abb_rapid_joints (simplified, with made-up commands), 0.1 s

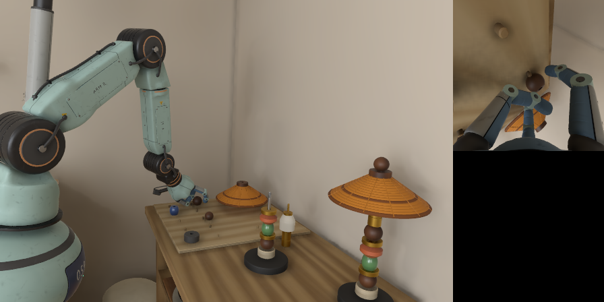R joints -44 42 123 5 -36 -8, 382 401 842, 50 49 -71, 51 50 70, 55, tips 0 28 102, 34 20 147, -34 20 146. Torso joints 286. Base. Camera 256 -797 1265, 19 96 -19, 98 -19 3
MoveAbsJ [-43.7,42.5,123.5,5.3,-35.9,-8.5], v10, fine, tool0;
g_MoveTo 55.3;
Set_thumb [0.0,28.0,102.0];
Set_index [34.4,19.7,146.6];
Set_middle [-33.9,19.9,146.5];
Set_torso [285.8];
Set_base [0.0,0.0,0.0];

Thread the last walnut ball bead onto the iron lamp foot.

g_MoveTo 49.3;
Set_thumb [0.0,27.9,102.1];
Set_index [27.4,15.7,146.6];
Set_middle [-27.9,15.9,146.5];
Set_base [0.0,-0.2,0.0];
